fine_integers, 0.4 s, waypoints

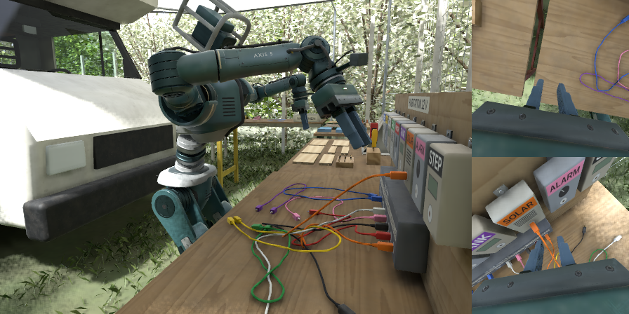R 551 -442 279, 49 -22 -84, -41 -91 -1, 28. L 339 374 232, 20 -1 -98, -2 -100 0, 28. Base. Camera 530 -1119 368, -33 93 -18, 94 33 -2
55102,-44201,27855,28472,-6152,8372,2770,33932,37366,23169,31200,-307,3158,2770,0,0,0

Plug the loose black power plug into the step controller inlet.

53530,-49685,25424,26259,-11299,7044,2770,33948,37338,23210,31199,-307,3163,2770,15,2,3
